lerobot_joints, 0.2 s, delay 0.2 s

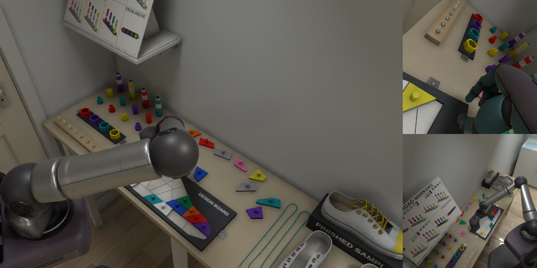R joints 25 70 59 106 -27 29 -75, 405 256 66, -1 8 -100, -29 95 8, 11, tips 15 29 124, 15 65 126, 6 44 73, -10 40 66, -21 38 59. Torso joints 727. Camera 208 -582 955, 31 65 -69, 90 -43 1
{"j1.pos": 25.1, "j2.pos": 70.4, "j3.pos": 59.0, "j4.pos": 105.9, "j5.pos": -26.9, "j6.pos": 29.3, "j7.pos": -74.7, "grip.pos": 11, "thumb_x.pos": 14.9, "thumb_y.pos": 28.7, "thumb_z.pos": 124.3, "index_x.pos": 15.1, "index_y.pos": 64.8, "index_z.pos": 125.5, "middle_x.pos": 6.1, "middle_y.pos": 44.1, "middle_z.pos": 73.3, "ring_x.pos": -9.7, "ring_y.pos": 40.3, "ring_z.pos": 66.3, "little_x.pos": -21.1, "little_y.pos": 38.4, "little_z.pos": 58.8, "t1.pos": 726.8}

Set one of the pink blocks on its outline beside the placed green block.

{"j1.pos": 4.3, "j2.pos": 75.5, "j3.pos": 58.9, "j4.pos": 83.8, "j5.pos": -27.5, "j6.pos": 42.7, "j7.pos": -76.0, "grip.pos": 10, "thumb_x.pos": 14.8, "thumb_y.pos": 28.3, "thumb_z.pos": 124.0, "index_x.pos": 14.9, "index_y.pos": 64.5, "index_z.pos": 125.5, "middle_x.pos": 6.1, "middle_y.pos": 43.1, "middle_z.pos": 74.2, "ring_x.pos": -9.7, "ring_y.pos": 40.3, "ring_z.pos": 65.9, "little_x.pos": -21.0, "little_y.pos": 38.9, "little_z.pos": 59.4, "t1.pos": 726.8}
